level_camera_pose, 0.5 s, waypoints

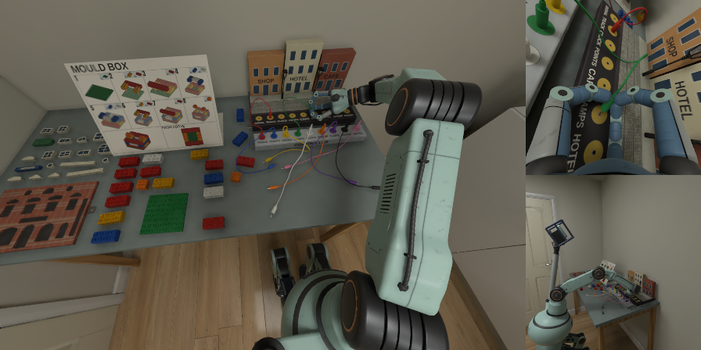R 195 499 605, -85 50 19, 8 -24 97, 5, tips 0 -12 131, 6 7 130, -6 9 130. Base. Camera 552, 0 87 50, 100 0 0
R549625401415550519508476597005t500500500i500500500m500500500 B500500500

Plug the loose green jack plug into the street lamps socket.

R552625402418554519512485598000t500511494i490491491m509489492
